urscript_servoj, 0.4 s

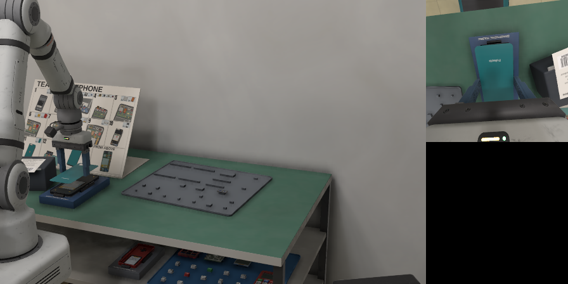R joints -14 18 124 -1 38 12, 469 99 878, 0 -1 -100, -3 100 -1, 73. Torso joints 432. Base. Camera -952 -996 1539, 87 39 -31, 41 -91 -1
servoj([-0.2405, 0.3226, 2.1558, -0.0089, 0.6622, 0.2154])
rq_move(86)
set_torso([0.432])
set_base([0.000, 0.000, 0.0000])

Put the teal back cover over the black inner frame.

servoj([-0.2371, 0.3778, 2.1727, 0.0077, 0.5914, 0.1945])
rq_move(92)
